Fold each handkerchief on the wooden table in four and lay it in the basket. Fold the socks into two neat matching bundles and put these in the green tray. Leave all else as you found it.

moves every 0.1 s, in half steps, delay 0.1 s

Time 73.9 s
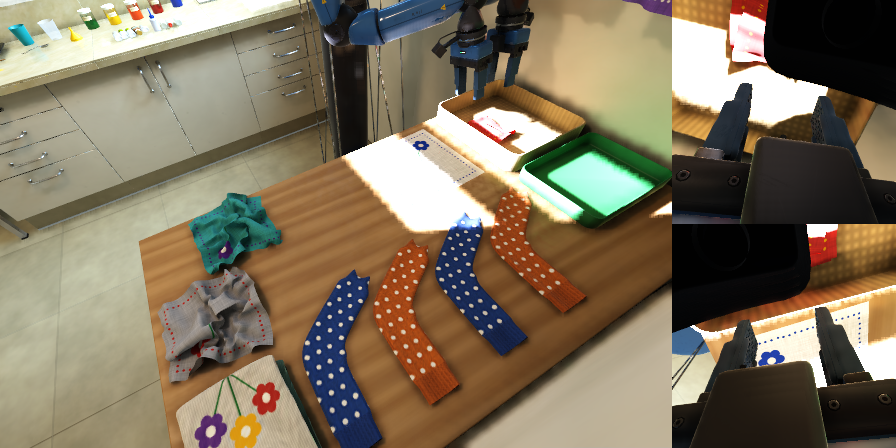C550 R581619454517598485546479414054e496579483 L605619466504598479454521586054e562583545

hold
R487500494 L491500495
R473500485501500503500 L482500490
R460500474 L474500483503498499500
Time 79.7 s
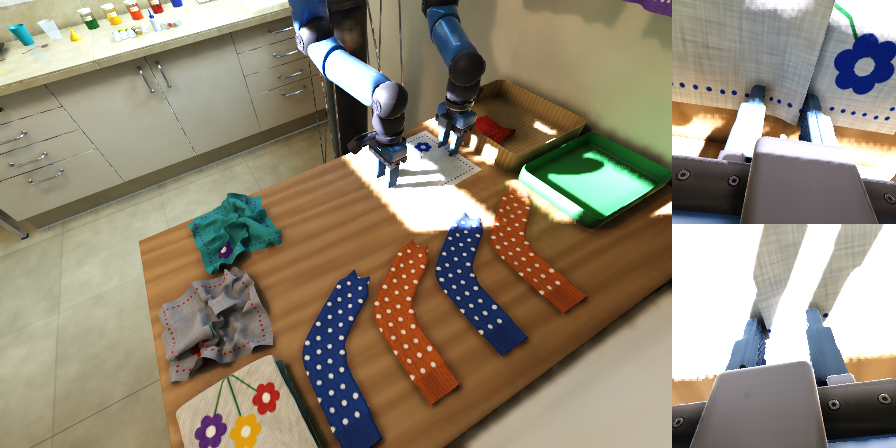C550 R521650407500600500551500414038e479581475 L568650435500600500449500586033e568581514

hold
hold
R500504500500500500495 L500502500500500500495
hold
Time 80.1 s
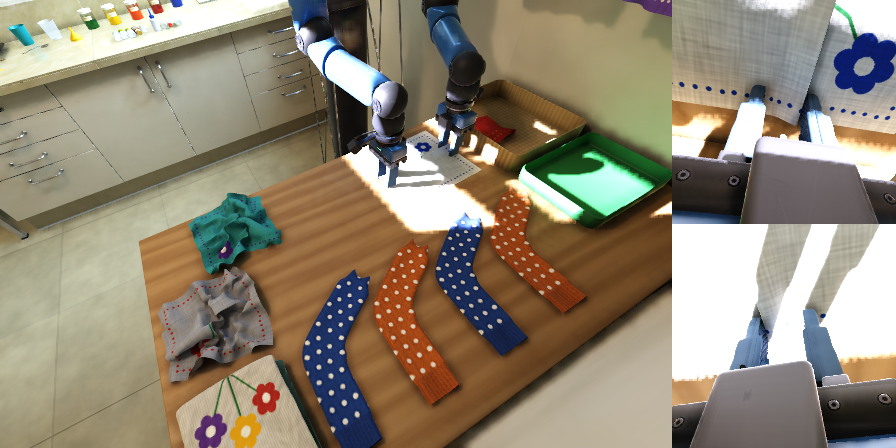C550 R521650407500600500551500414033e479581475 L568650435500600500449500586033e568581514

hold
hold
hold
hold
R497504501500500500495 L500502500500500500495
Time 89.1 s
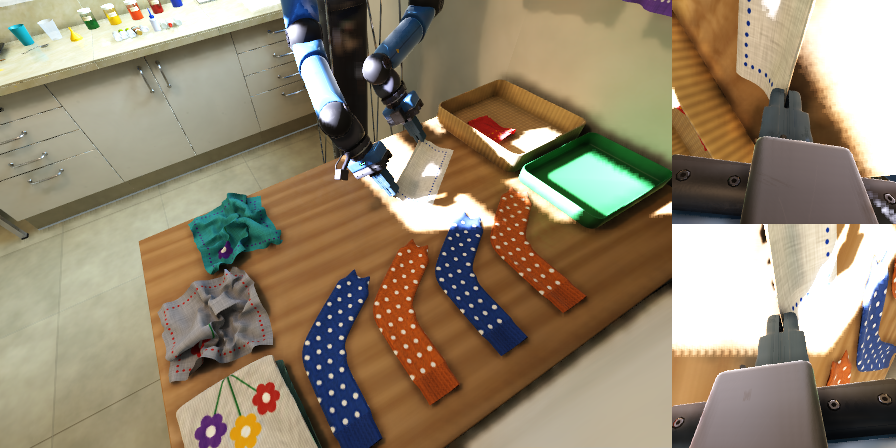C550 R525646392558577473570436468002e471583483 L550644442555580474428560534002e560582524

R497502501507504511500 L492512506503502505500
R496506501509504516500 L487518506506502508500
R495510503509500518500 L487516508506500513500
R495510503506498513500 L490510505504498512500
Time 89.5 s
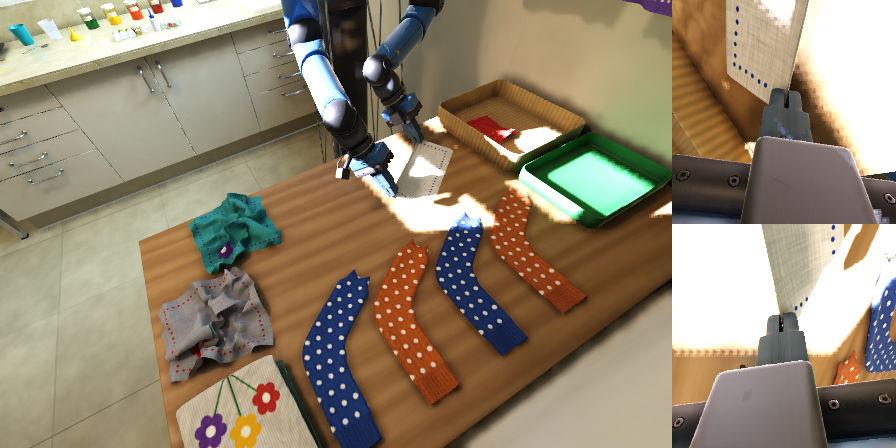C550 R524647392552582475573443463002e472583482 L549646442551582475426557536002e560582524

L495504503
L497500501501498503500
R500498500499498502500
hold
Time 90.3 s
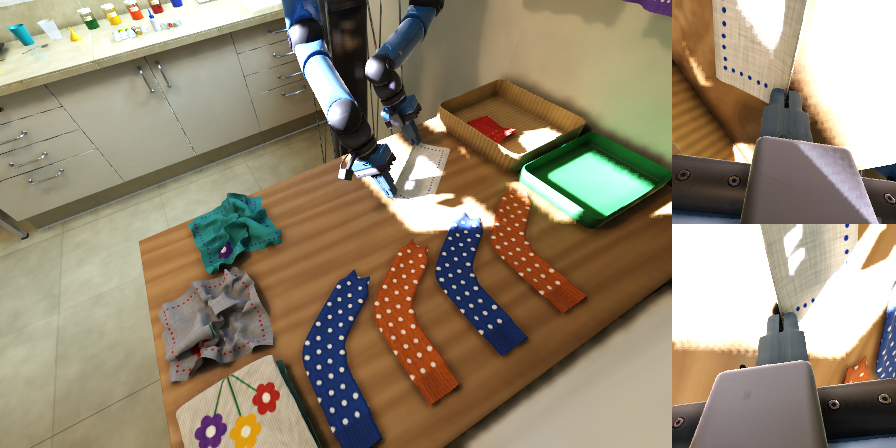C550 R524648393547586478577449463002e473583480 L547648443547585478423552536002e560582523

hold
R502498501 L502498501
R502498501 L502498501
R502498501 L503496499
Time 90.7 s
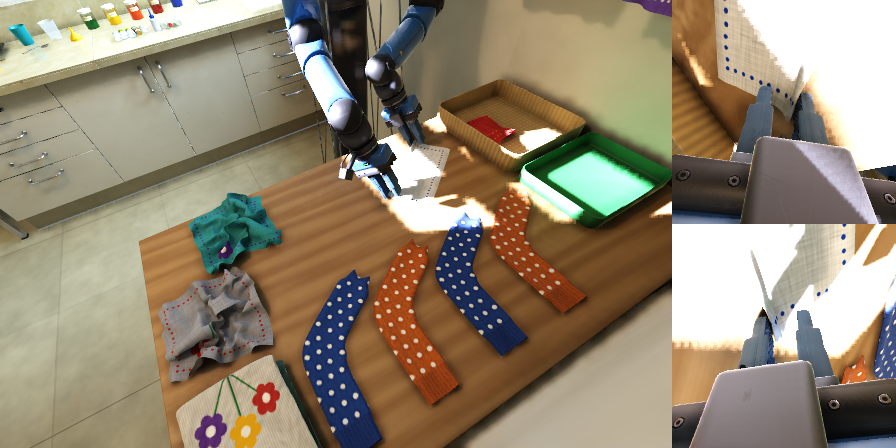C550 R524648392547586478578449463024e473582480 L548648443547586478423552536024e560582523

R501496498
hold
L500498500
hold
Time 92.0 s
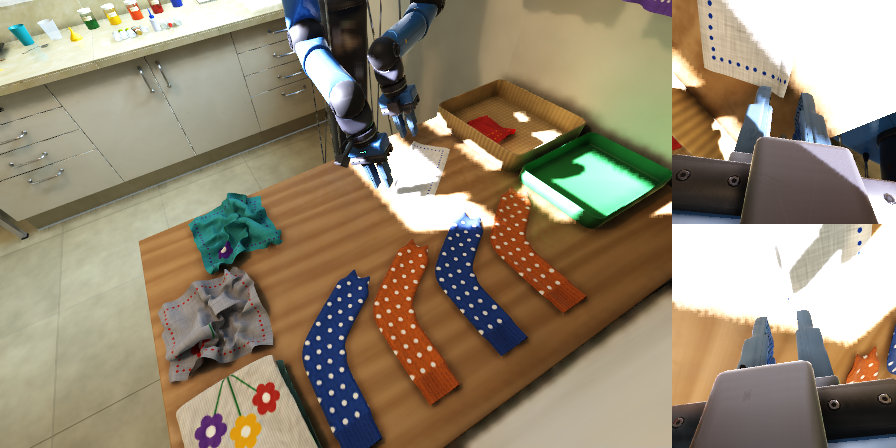C550 R518641395533593484584463460024e473582480 L542641446533593484416537540024e561582525

hold
hold
R499498502502504501530 L504500495500504500530
R501498504501506503500 L509498492499508502500
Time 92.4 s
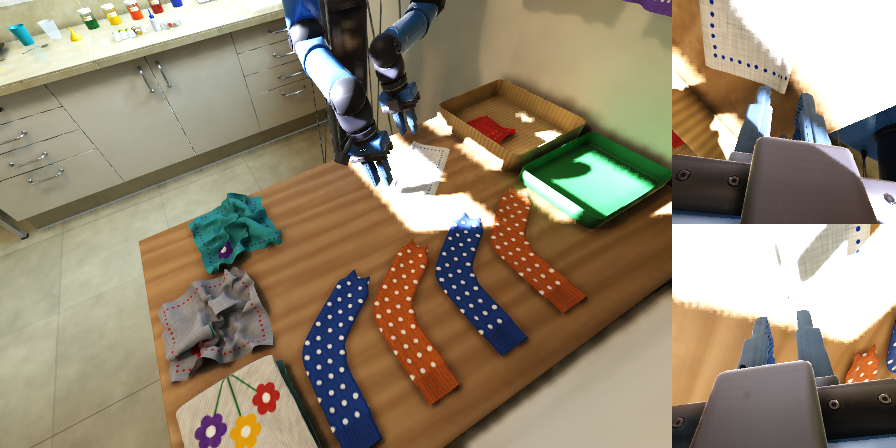C550 R518640395533593485584464460024e473582480 L542640446533593485416536540024e561582525

R501498504501508503500 L514496490501510503500
R500498506501512503500 L517496487501512503500
R501496509501516503500 L518496483501514503500
R501496511503518503500 L522498480501518504500
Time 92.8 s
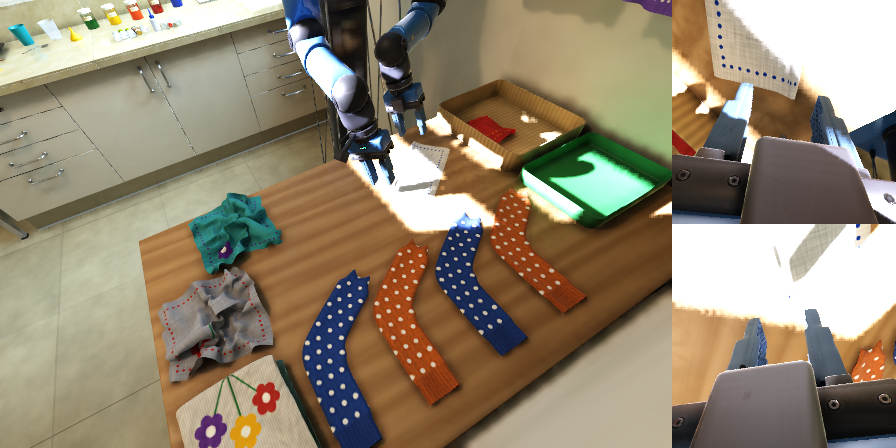C550 R518640396530594484582466454044e473583481 L544639444530594483418534546054e562582525

R501496511506520502500 L523496476501522504500
R502496513505522504500 L525496475501524504500
R503496516503524503500 L526496473503524505500
R503496516503526503500 L525496470503526505500
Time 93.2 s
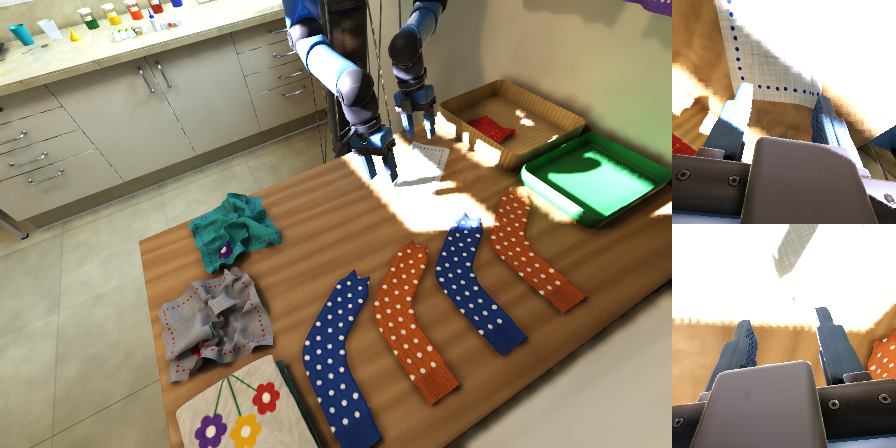C550 R518639398525595483574469441054e473583483 L549639439524595480426531559054e563582525

R506498515505526504500 L523496470503528505500
R505498516507526504500 L520496471503526505500
R507498517506526502500 L518498472503526503500
R507498517506526502500 L515498473503526503500
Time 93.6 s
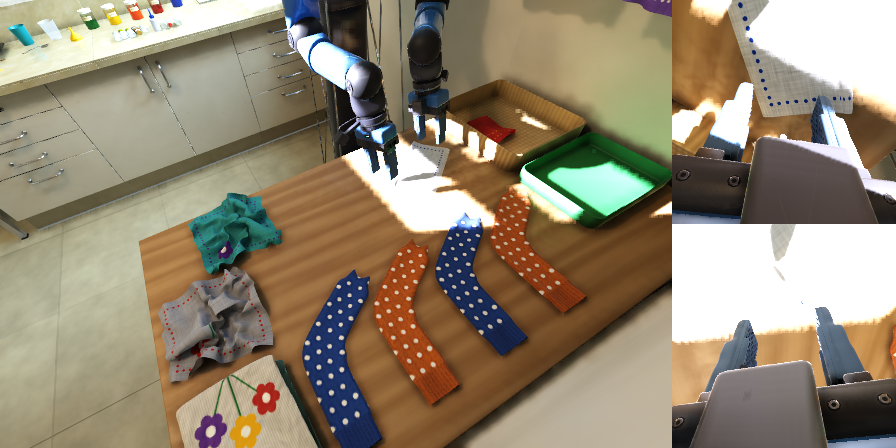C550 R519638402519596481562474426054e472583484 L555638432515596478438527574054e564582523

R507498517506526502500 L513498473505526504500
R509498518506526502500 L513498475505526504500
R507500517508526503500 L510498476505526504500
R509500518508526503500 L508500477505528504500
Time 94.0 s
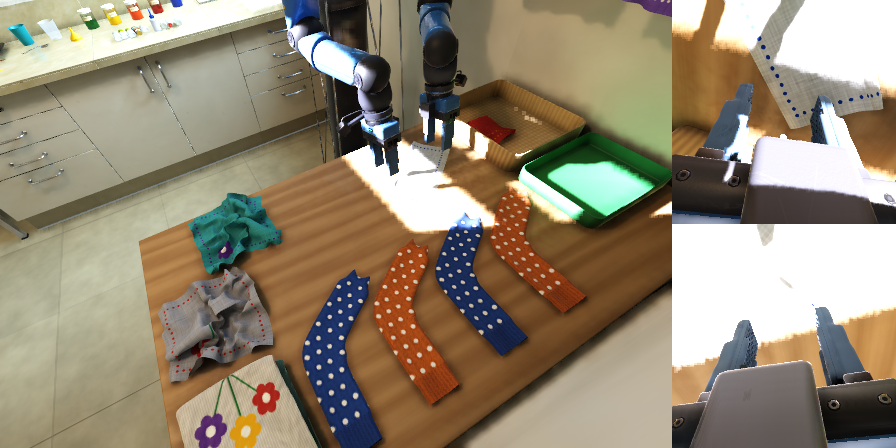C550 R521638406514597482545478414054e472583485 L558638426508597479454522586054e565581517

R508500520508528503500 L506498475505530504500
R508500520508530501500 L506500475508530503500
R510500520508532501500 L507500473508532503500
R512500521508532501500 L505500474508534503500
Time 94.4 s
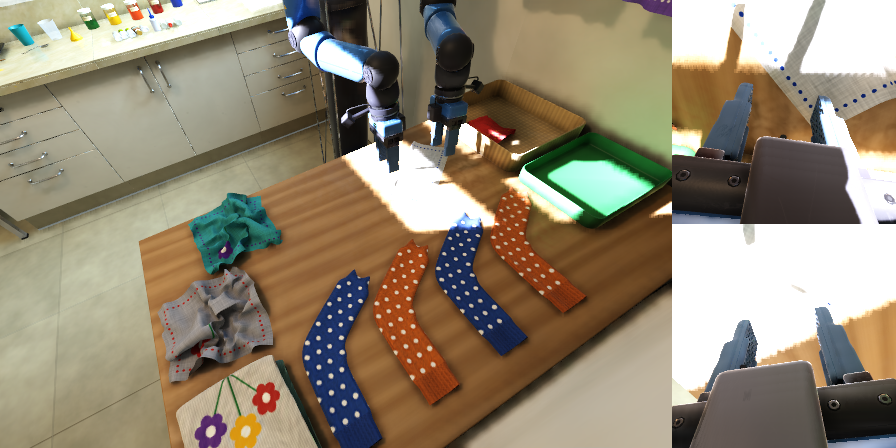C550 R522638410509599485526484405054e473583485 L560638421501599483474517595054e565580510

R512502521508534501500 L502500475508534503500
R513502519509534499500 L499502477508534503500
R513502519509534499500 L499502477508534501500
R515502518509534499500 L499502478508534501500
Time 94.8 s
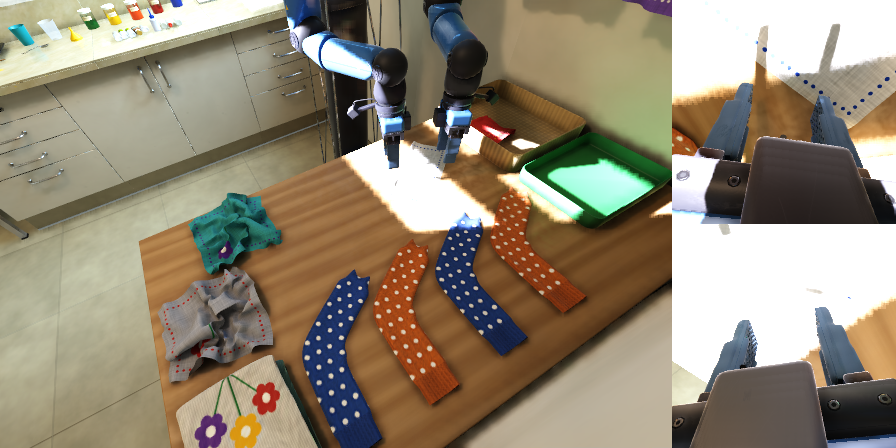C550 R525638414505599490500490401054e474583484 L560638415495599489499511599054e566576501

R516502516509532499500 L496502480508532501500
R515502511507528498500 L493502483507528498500
R516504510505526497500 L492502487505526497500
R516506510505524497500 L492504491504524499500
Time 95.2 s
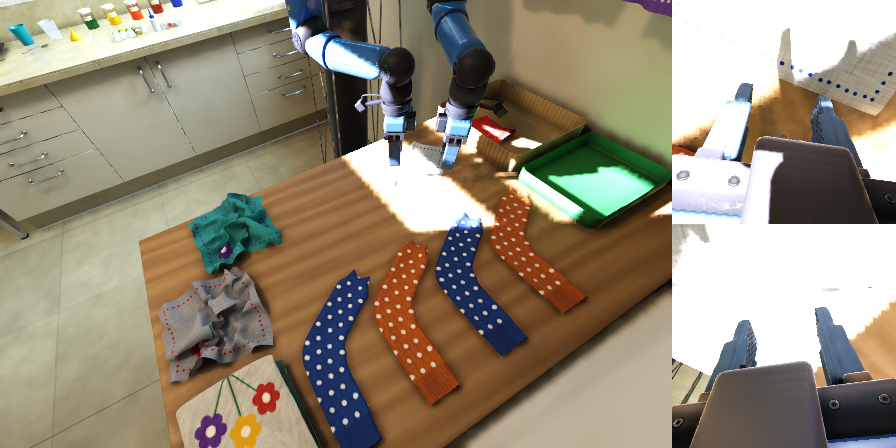C550 R528639418504600495476496403054e475583483 L559639410494600497524504597054e566572492

R516506508505518497500 L492506493504520499500
R516506503505514497500 L491506495504514499500
R513506500503510499500 L492506497503510499500
R509506499501506498500 L492506499
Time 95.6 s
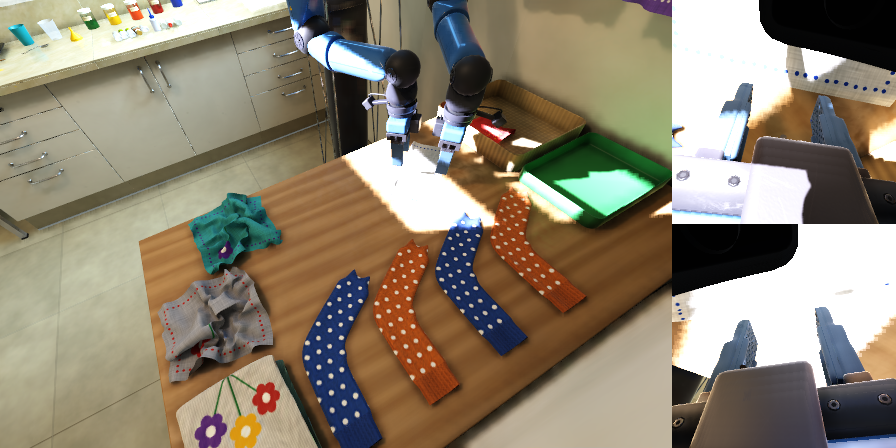C550 R532641419505600498461500408054e477582481 L558641409494600502538501592054e565569486

R507510498 L491510503500502500500
R507514498 L492514506
R507518498500500500500 L494520504
R505520497 L495520503
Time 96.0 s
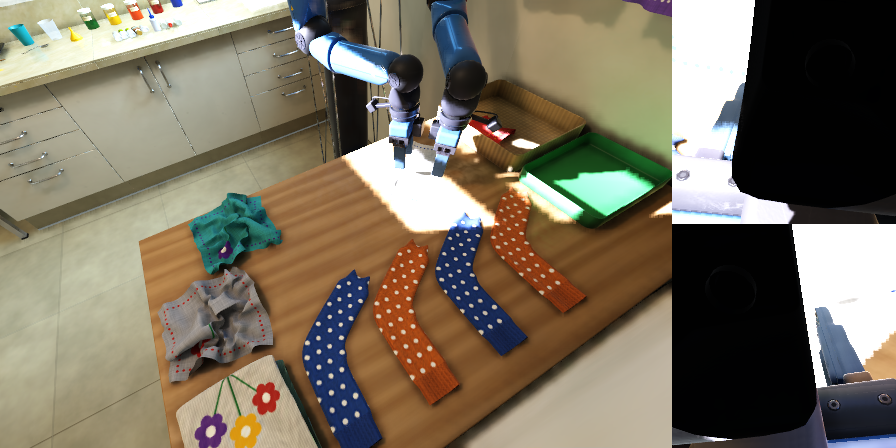C550 R534643419506600498459501409054e478582480 L556643409495600502541500591054e564568486

R503512499 L497512501
hold
L500500500
hold
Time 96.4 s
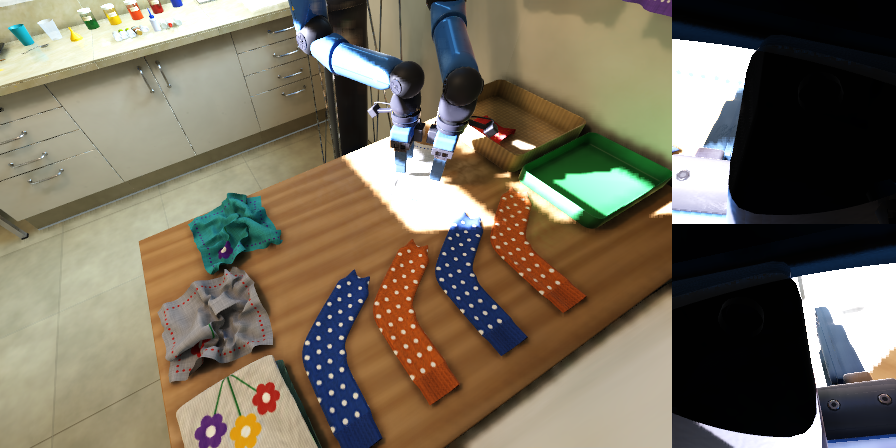C550 R535646418506600498459501409054e479582480 L555646409495600502541500591054e564568485

R500502500 L500500500
R500508500 L500508500
R500516500 L500516500
R502520501 L500518500
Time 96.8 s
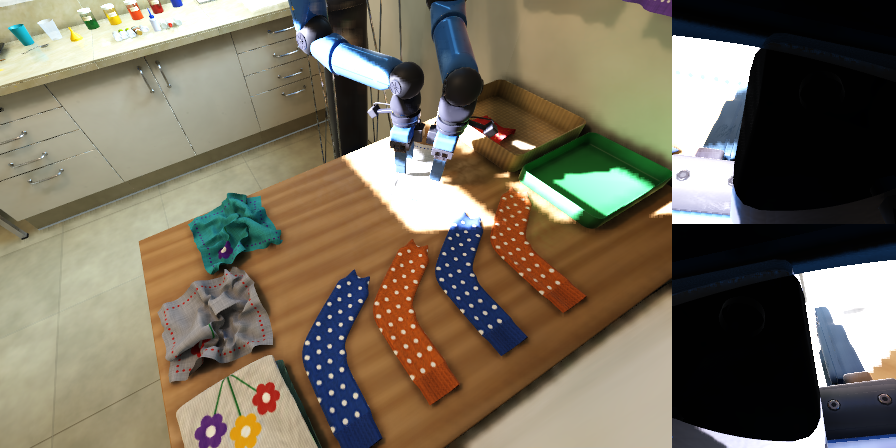C550 R535647418506600498459501409054e479582480 L555647409495600502541500591054e564568485

R502518501 L500518500
R500510500
L499502502
R500502500500500500495 L499502502500500500494
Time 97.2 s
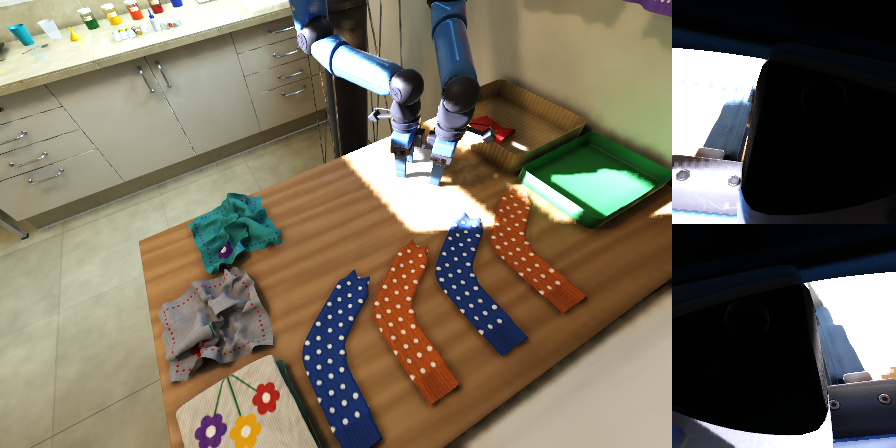C550 R535650418506600498459500409054e479582479 L555650409495600502541500591054e564567484

hold
R500502500500500500494
hold
hold
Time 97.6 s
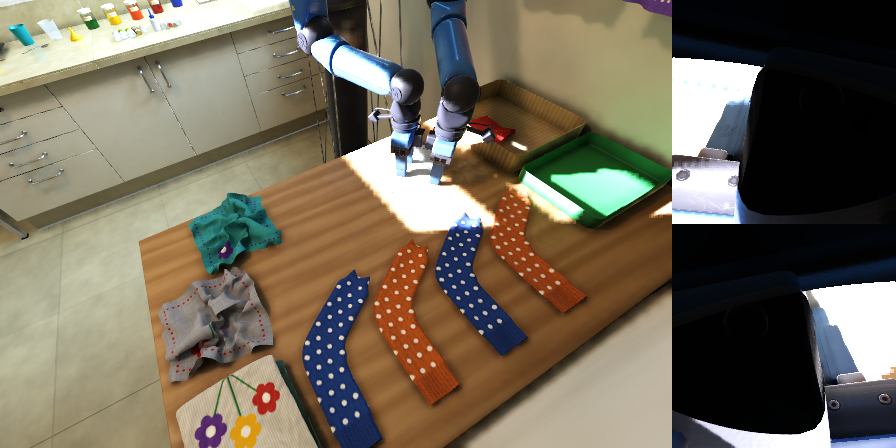C550 R535650418506600498459500409048e479582479 L555650409495600502541500591048e564567484

hold
R499502502502500501496 L500502500500500500496
hold
hold
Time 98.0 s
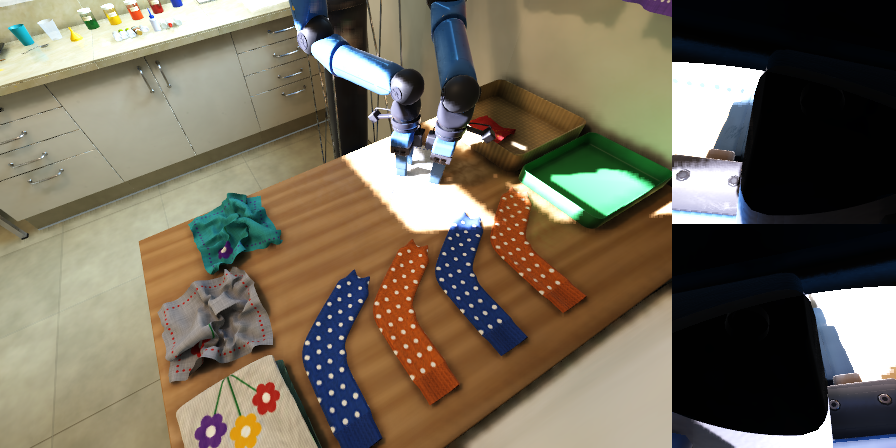C550 R535650418505600498459500409044e479582479 L555650409495600502541500591044e564567484

R500502500501500498494 L500502500500500500494
hold
hold
hold
R500502500500500500495 L500502500500500500495
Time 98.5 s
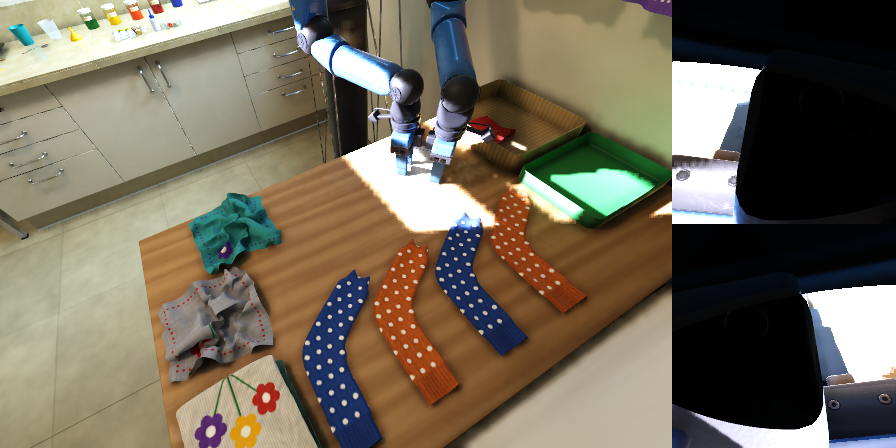C550 R535650418506600498459501409038e479582479 L555650409495600502541500591038e563567484

hold
hold
hold
R499502502500500500495 L500502500502500501495
hold
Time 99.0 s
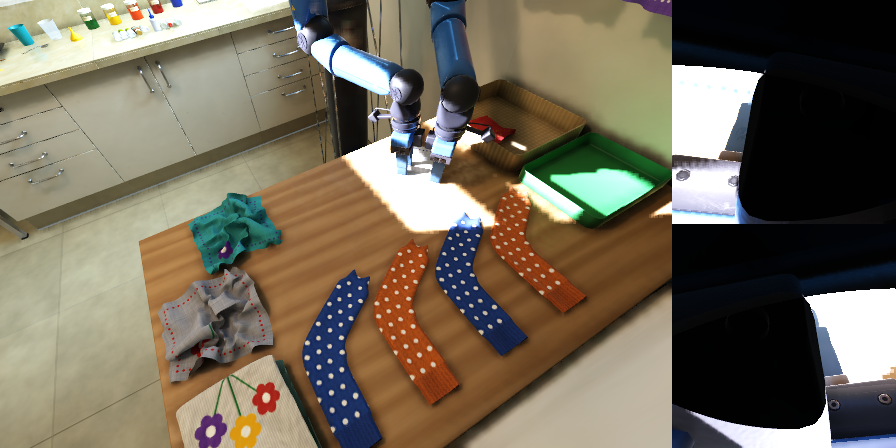C550 R535650418506600498459500409033e479582479 L555650409495600502541500591033e563567484

hold
hold
R498502499502500501495 L502502501500500500495
hold
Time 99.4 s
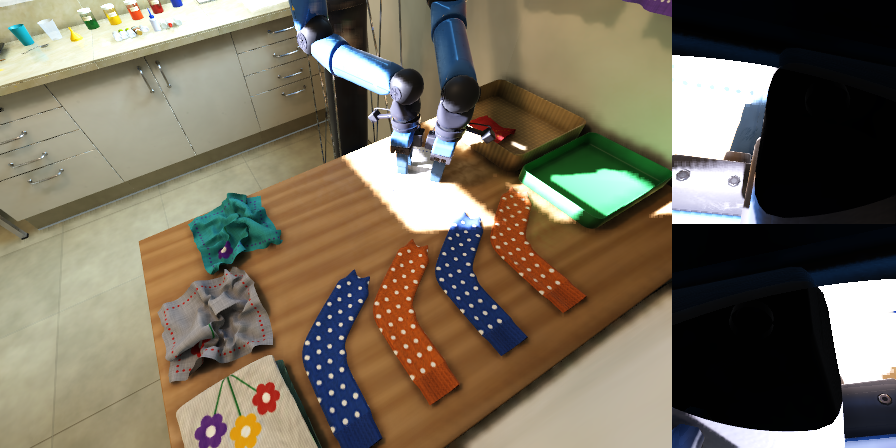C550 R535650419506600498459500409023e479582479 L555650409495600503541500591023e563567483

R500502500
L500502500
R500502500500500500495 L500502500500500500495
hold
hold
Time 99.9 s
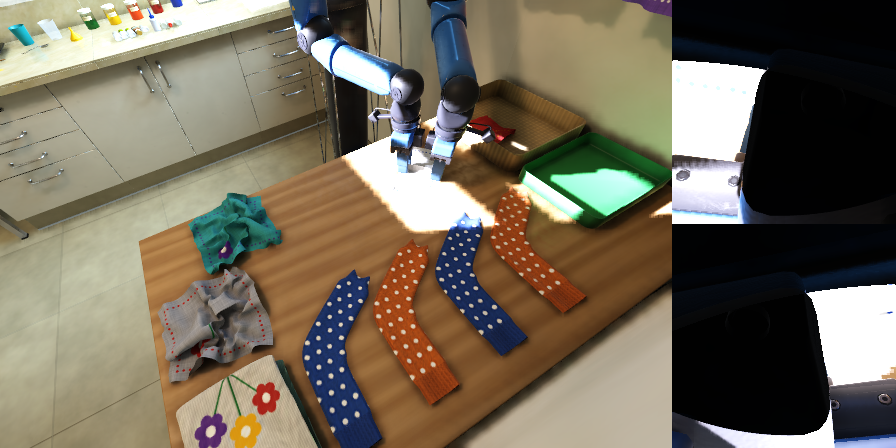C550 R535650418505600498459500409018e479582479 L555650409495600502541500591018e563567484

hold
R500502500500500500496 L500502500500500500496
hold
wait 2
R499498502 L500498500
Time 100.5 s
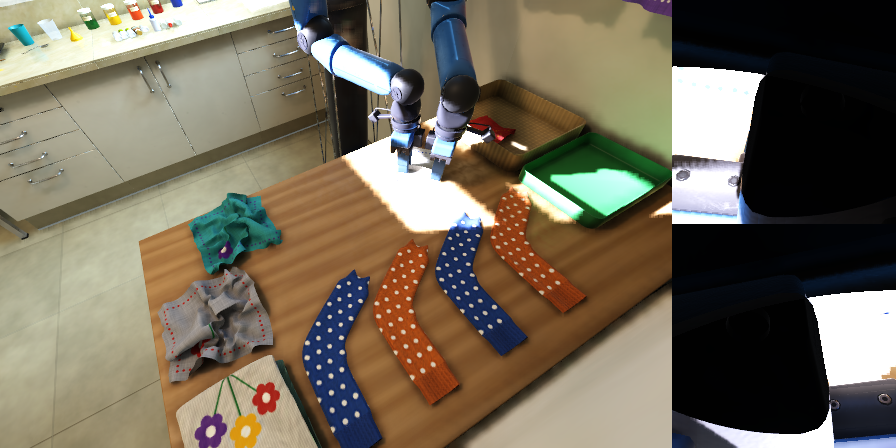C550 R535650418505600498459500409014e479582479 L555650409495600502541500591014e563567484

R499496502501500498493 L500496500500500500493
R500498500501500498493 L500496500500500500493
R500498500500502500495 L500498500500500500495
R500498500
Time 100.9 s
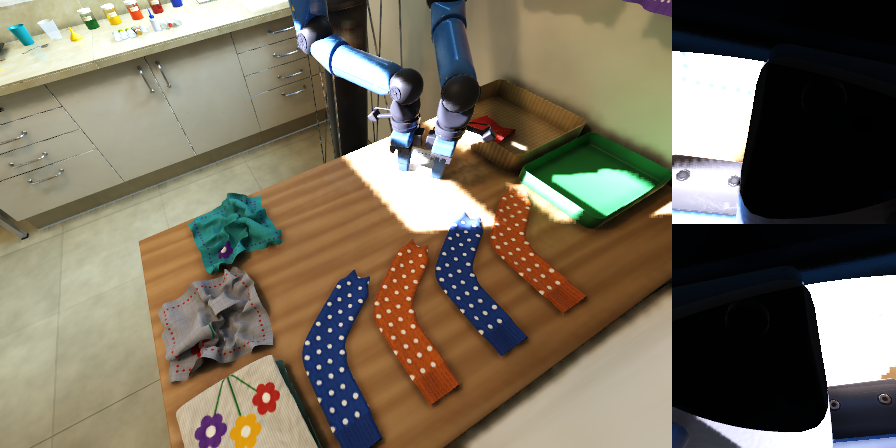C550 R535650418506600498459501409004e479582480 L555650409495600502541500591005e563567484

hold
hold
hold
R500490500 L502490501
R500480500500498500500 L501478503
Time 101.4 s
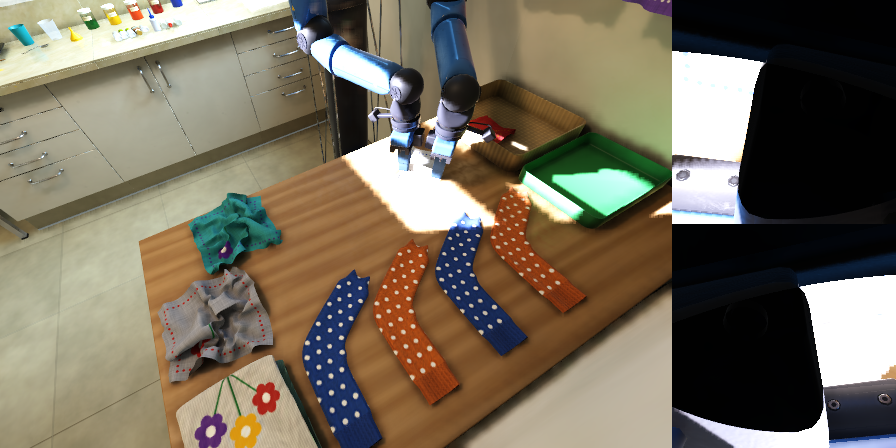C550 R535649418506600498458501409002e479582479 L555649409495600502541500591002e563567484

R499470502 L499468502
R500460500 L500460500499498502500
R499452497497498501500 L502452501499496502500
R499446497497494503500 L504448501497496501500
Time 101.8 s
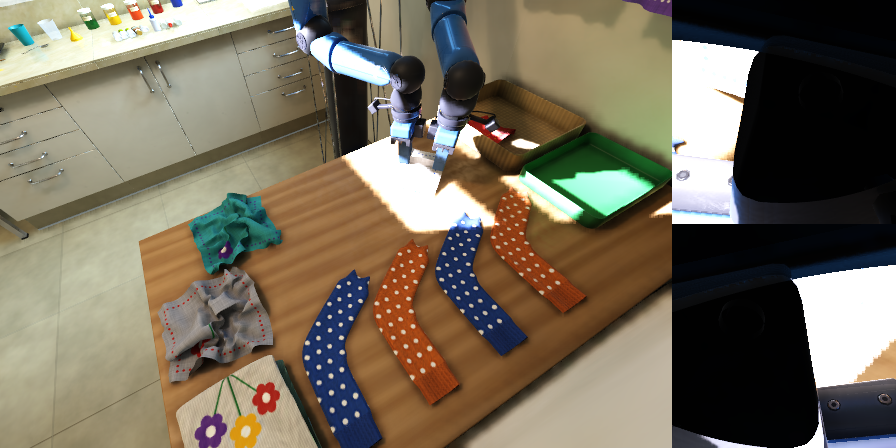C550 R535642418506600498459500409002e479582480 L555642409494600502540501592002e564569486

R501440498497492503500 L504442501496494501500
R504438495495492503500 L508438503495492503500
R511436491493488502500 L514436503495486503500
R518436489491482503500 L522436503492482504500
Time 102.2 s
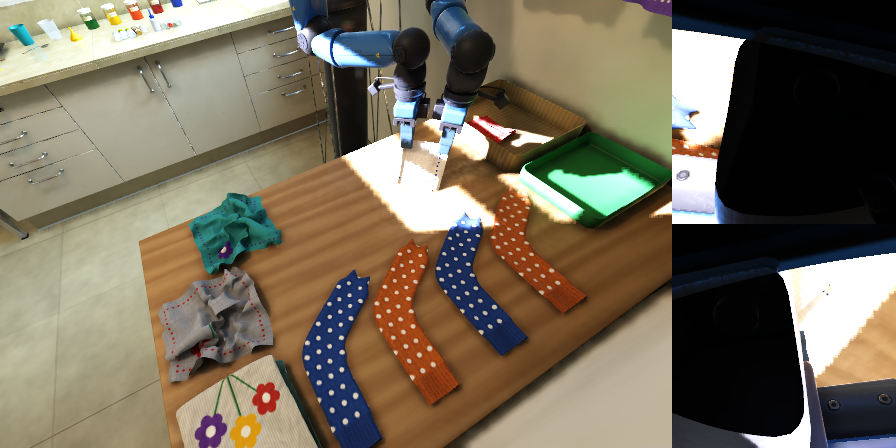C550 R535628417505600494465496407002e479582480 L557628410493600497535505594002e565571491

R528438486488476504500 L534438505488476504500
R535440482486470504500 L542440506486472504500
R542448482486468504500 L546448507487468502500
R546454484487470502500 L549456506487468502500
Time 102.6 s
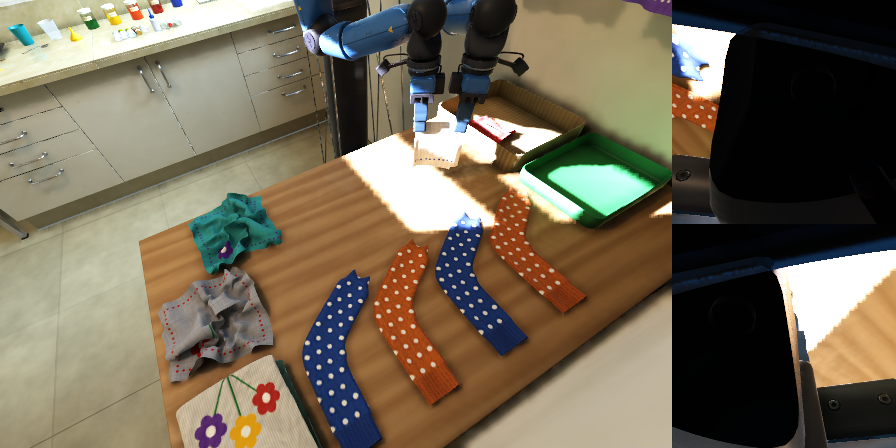C550 R542615414504599485484486402002e484581476 L564615411492599486516515598002e568574496

R549464485487470500500 L552466507489470501500
R551474486489472501500 L552476509490472499500
R555482487492472499500 L556480510490472499500
R563484489492470497500 L561482512492470499500
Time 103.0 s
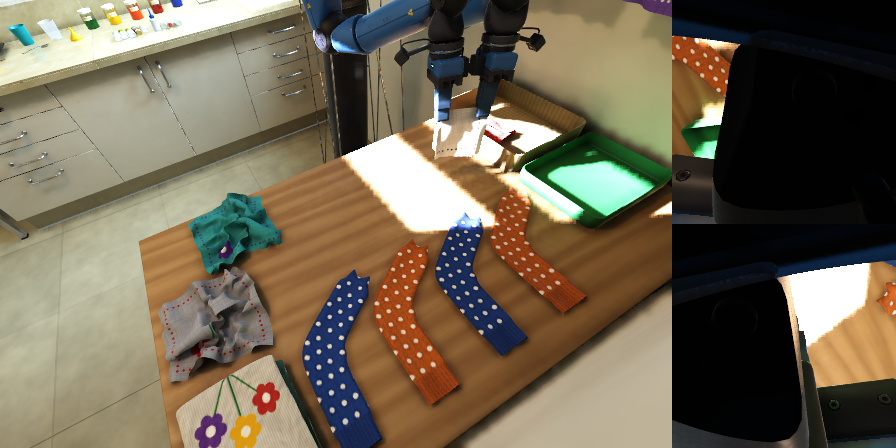C550 R553608411507597478506478403002e491579472 L576608413496597476494523597002e570576501

R568484491492470497500 L565486513494470498500
R573486491492472497500 L569488515494472498500
R576488494492474497500 L571488515494474498500
R577490496492476497500 L571490515495476496500
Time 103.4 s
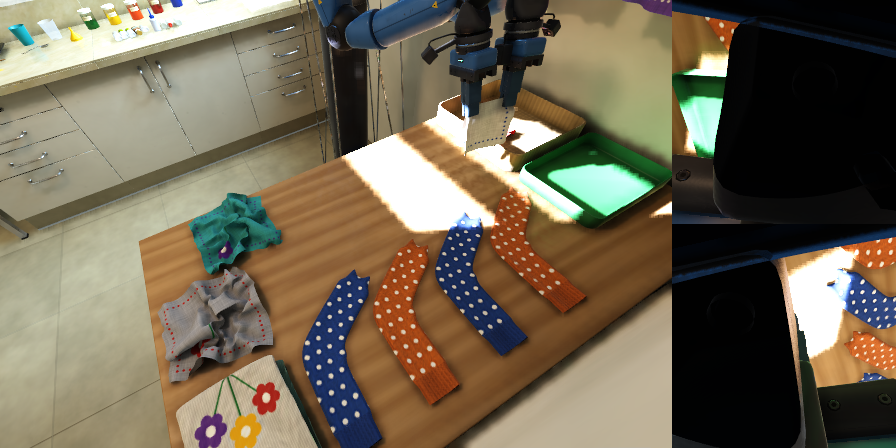C550 R569605409514596475527472408002e499575468 L590604416502596471473528592002e573578505

R576492500494480498500 L571494515495478496500
R575496504495484496500 L571496515493482496500
R572498505495488496500 L569498515495488496500
R568500506495490496500 L564502515495490496500
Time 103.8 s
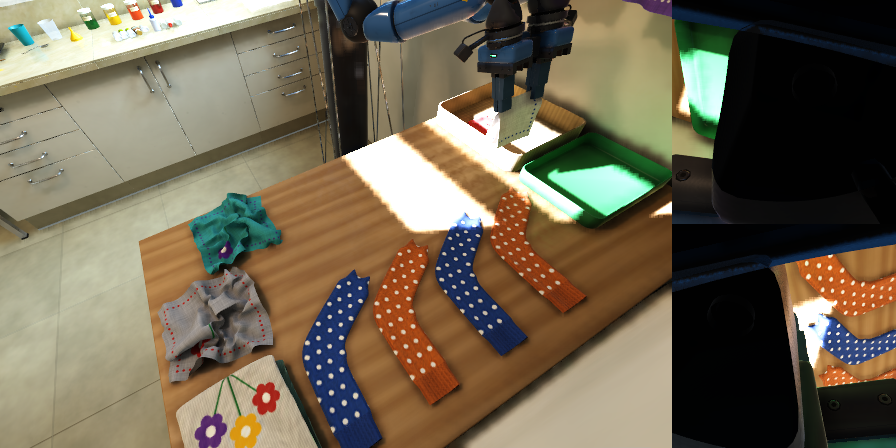C550 R586603409519595474539468414002e508571465 L606603419509594468460533586002e576578508

R563504507495492496500 L561504514494492498500
R556506508496494499500 L557504513496494499500
R547506510496496499500 L547504512497496497500
R540504507 L539504509
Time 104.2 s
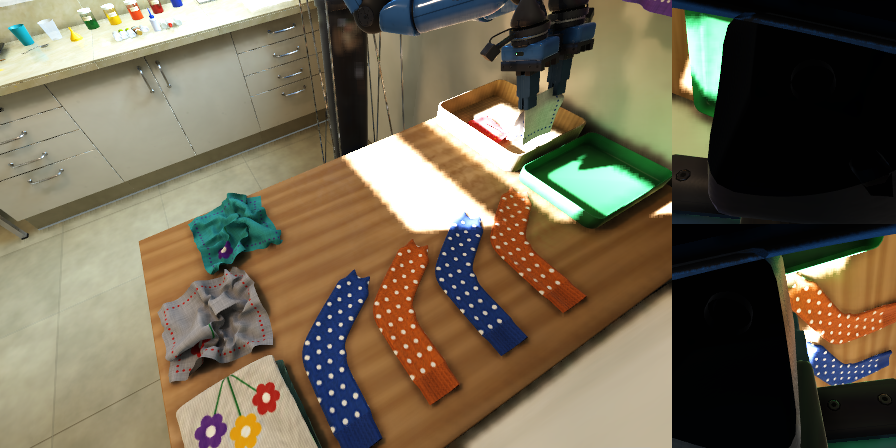C550 R599604411522593472544465417002e516566464 L619604422512593465456536582002e580578509

R528504505499500497500 L529504508499498497500
R520504504 L521502505
R509504503498500499500 L511502504
hold
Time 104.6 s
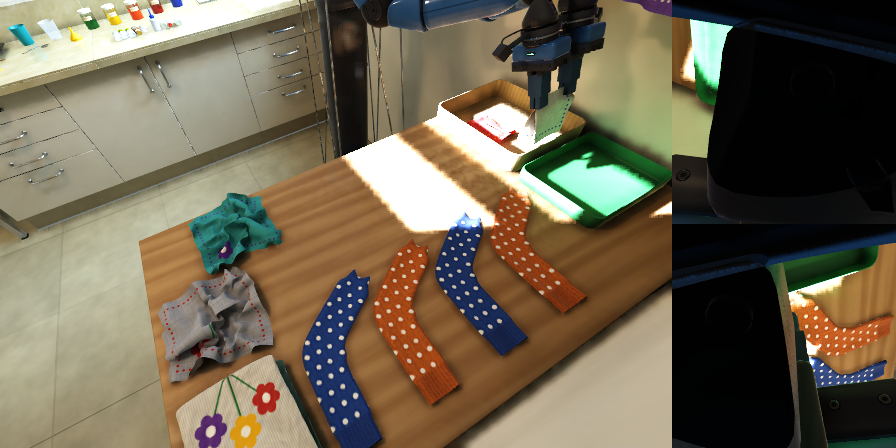C550 R605605412523593471544463418002e521563464 L625605423513593464456538581002e581578510

hold
R498498499
hold
hold
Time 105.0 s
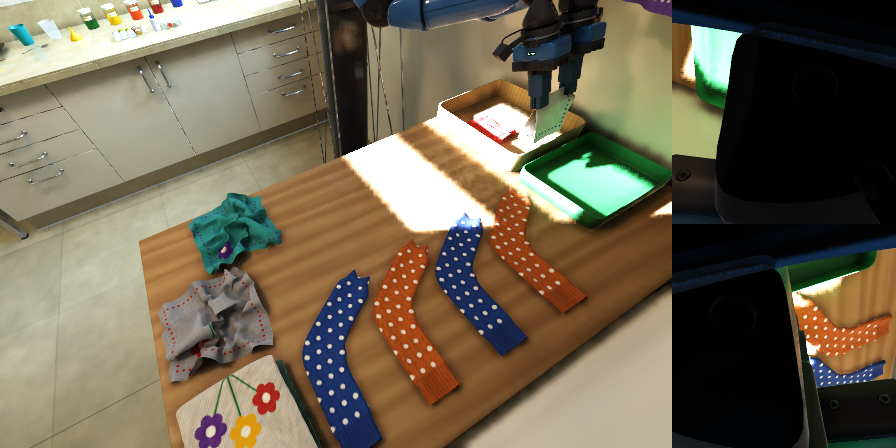C550 R605605412523593470544463418002e521563465 L625605423513593464456538581002e581578510

hold
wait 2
R513502487 L514502490498500499500
R527504477498500499500 L527504477496500499500
R533508471496500499500 L535508472496500499500
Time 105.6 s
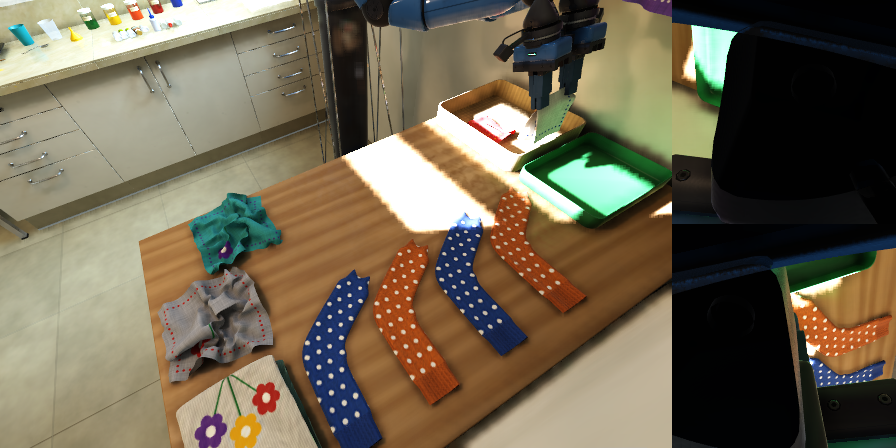C550 R607605411523593470544463418002e522562464 L626605423513592464456538581002e582578509

R532516468495500496500 L536514470496500499500
R527522471 L529522472497500497500
R519528475496500499500 L521528475497498497500
R513532481496500499500 L515530482496498499500
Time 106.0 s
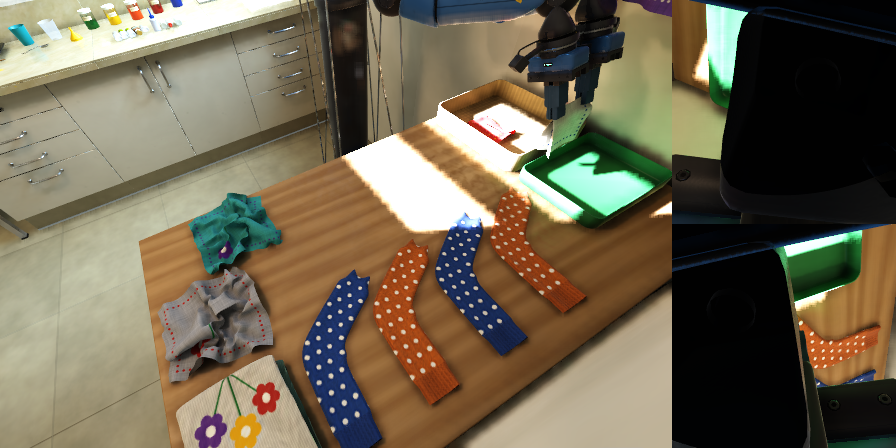C550 R614609405525592468543460419002e528555460 L633609416514591462457540581002e586576505

R508530488 L508528488496500499500
R504518495498500499500 L504518495
hold
R497502501 L499500502
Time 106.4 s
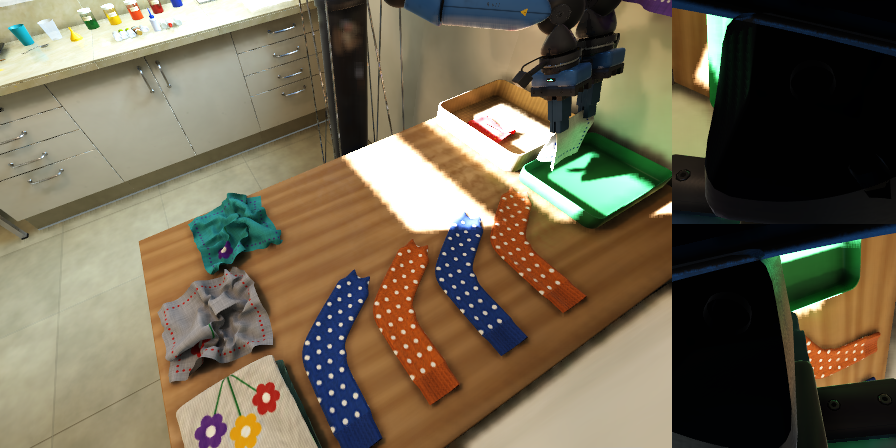C550 R616615401525591467543459420002e531551458 L636615413515590460457542580002e586575504

hold
hold
hold
hold
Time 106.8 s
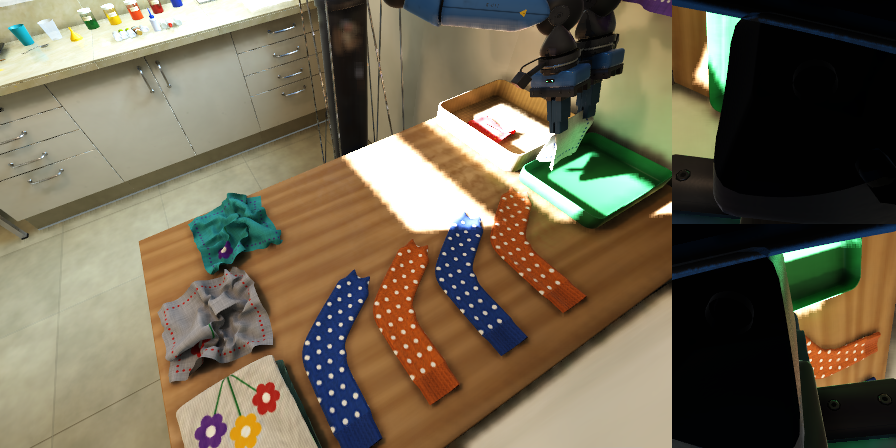C550 R616615402525591466543458420002e530552458 L636615413515590460457542580002e586575504

hold
hold
hold
hold
R496500507498500499500 L497500508
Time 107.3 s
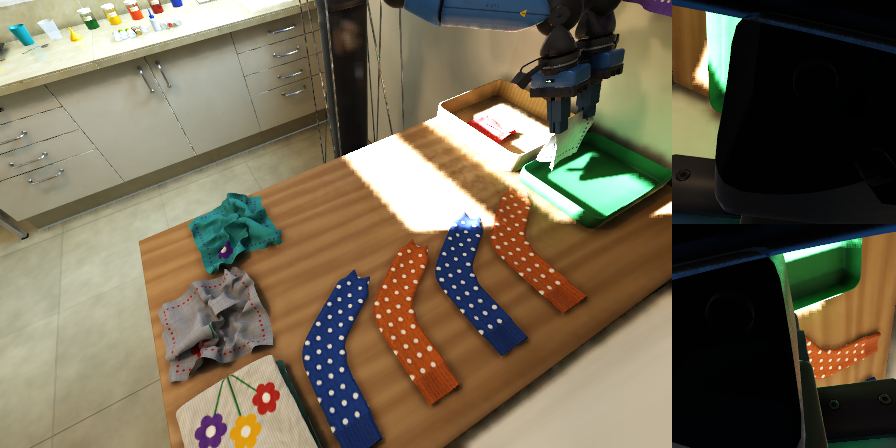C550 R616615402525591466543458420002e530552458 L636615413515590460457542580002e586575504

R490502516 L492502516499500497500
R487506525498500499500 L487506527497500497500
R483508532496500499500 L482508534496500499500
R479512537494500498500 L481512538496500499500
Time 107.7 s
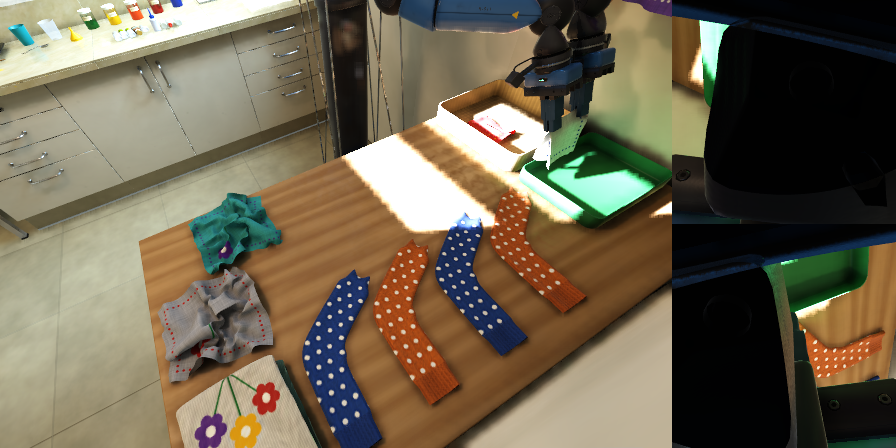C550 R614616406526590465542457420002e528556461 L633616417516590459457544579002e584577508

R478514539495500496500 L480516540495500496500
R481518538495500496500 L481520538495500496500
R482522536494500498500 L481522538494500498500
R482526536494500498500 L482524536494498498500
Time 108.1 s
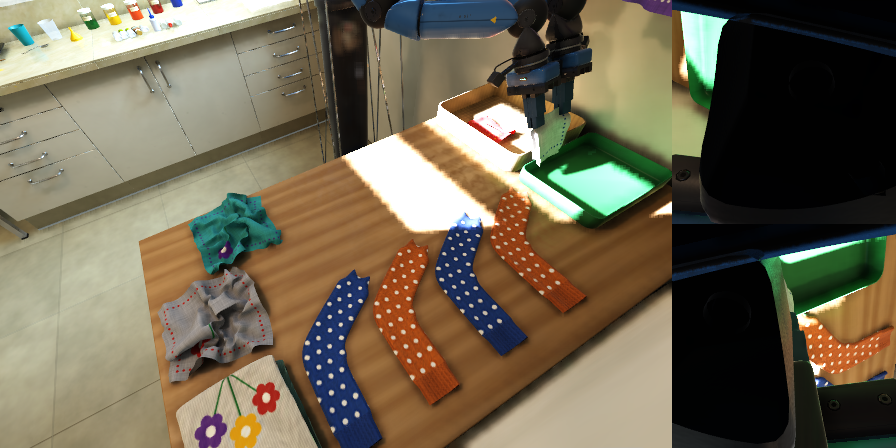C550 R609620414528588462541453422002e520564468 L629620426518588455459548577002e578581518

R480528535494500498500 L482526534495498496500
R480528535494500498500 L482528534495500496500
R482528534495500496500 L482528536494500498500
R482530534495500496500 L482530534494500498500
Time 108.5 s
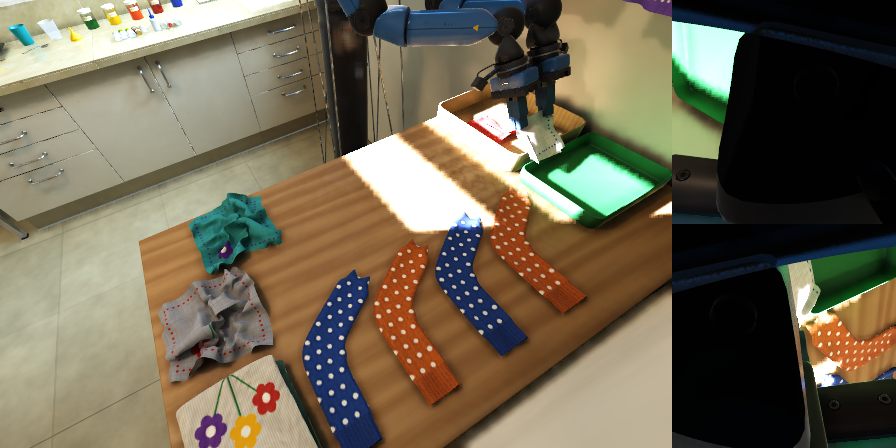C550 R605626422530586458540449424002e513570474 L625626433520586452459552575002e572583528

R483530532494500498500 L483530532495500496500
R484528528496500499500 L483528530497500497500
R485526527496500499500 L485526527496500499500
R489522521 L489522520496500499500
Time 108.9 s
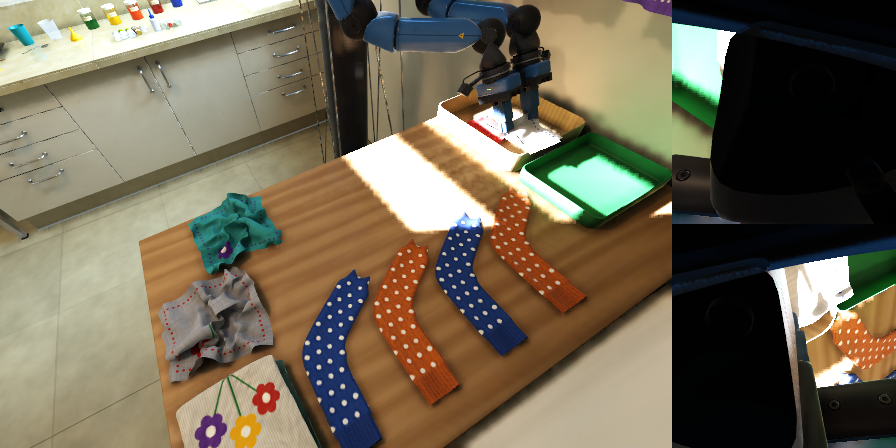C550 R601632429531584455539446426002e508574478 L621632440521584449460555574002e566583537

R491516514498500499500 L493516515
R496506507
L499502502
hold
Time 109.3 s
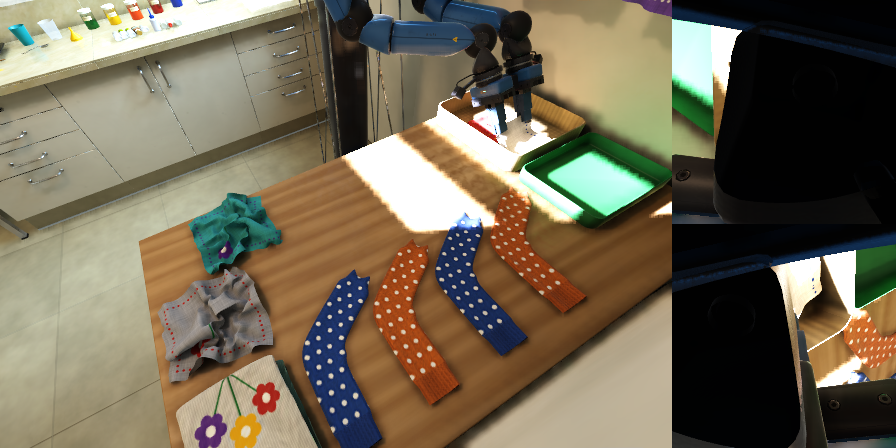C550 R600635432532583454539445426002e505575480 L620635443522583448460556573002e564583541

hold
hold
hold
hold
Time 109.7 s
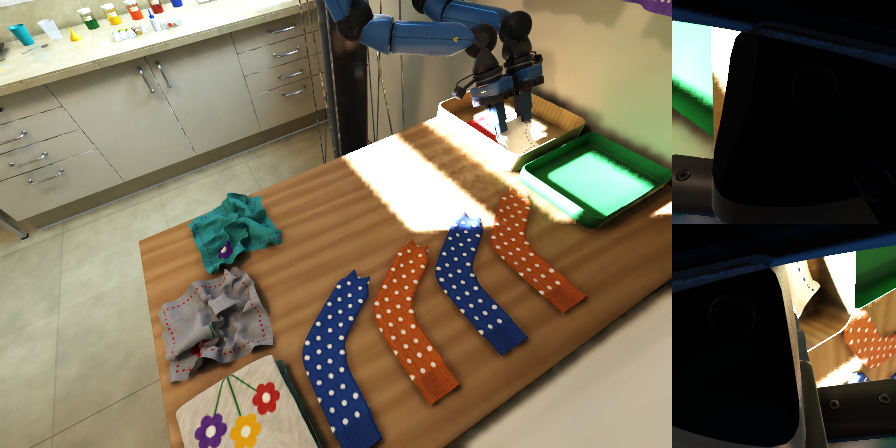C550 R600635432532583454539445426002e505575480 L620635443522583448460556573002e564583541

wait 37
R496506505 L498504506498500499500
R495512509498500499500 L494510511
R494516513 L493516515
R492516516496500499500 L493518515499500497500
